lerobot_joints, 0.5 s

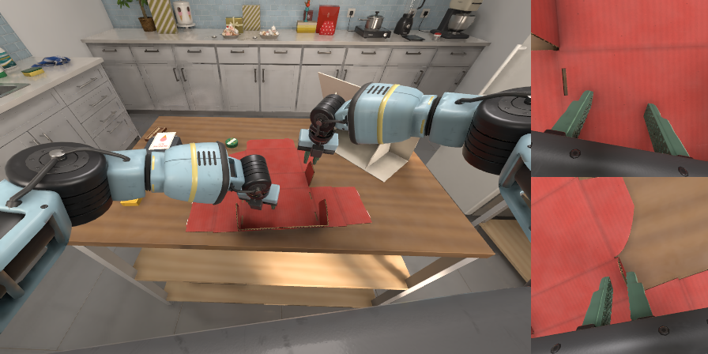R joints 115 29 -115 73 -88 62 -120, 635 -221 90, 25 -1 -97, -26 -96 -6, 19. L joints 104 5 -110 81 -108 61 -115, 525 -40 18, 30 -10 -95, -33 -95 0, 66. Torso joints 473. Base. Head -7 46. Camera 146 -9 534, 69 -8 -72, -11 -99 0
{"right_j1.pos": 114.9, "right_j2.pos": 28.7, "right_j3.pos": -114.6, "right_j4.pos": 72.6, "right_j5.pos": -88.1, "right_j6.pos": 61.8, "right_j7.pos": -119.7, "right_grip.pos": 18, "left_j1.pos": 103.9, "left_j2.pos": 5.3, "left_j3.pos": -109.6, "left_j4.pos": 81.5, "left_j5.pos": -108.4, "left_j6.pos": 61.1, "left_j7.pos": -114.6, "left_grip.pos": 60, "t1.pos": 472.6, "forward.pos": 0.0, "left.pos": 0.0, "turn_left.pos": 0.0, "pan.pos": -6.6, "tilt.pos": 46.1}

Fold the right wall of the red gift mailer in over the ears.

{"right_j1.pos": 110.2, "right_j2.pos": 26.2, "right_j3.pos": -114.4, "right_j4.pos": 65.4, "right_j5.pos": -88.6, "right_j6.pos": 58.6, "right_j7.pos": -123.1, "right_grip.pos": 0, "left_j1.pos": 103.0, "left_j2.pos": 4.7, "left_j3.pos": -109.8, "left_j4.pos": 79.7, "left_j5.pos": -108.2, "left_j6.pos": 60.5, "left_j7.pos": -115.8, "left_grip.pos": 60, "t1.pos": 470.6, "forward.pos": -0.3, "left.pos": -0.1, "turn_left.pos": 0.0, "pan.pos": -6.6, "tilt.pos": 46.0}
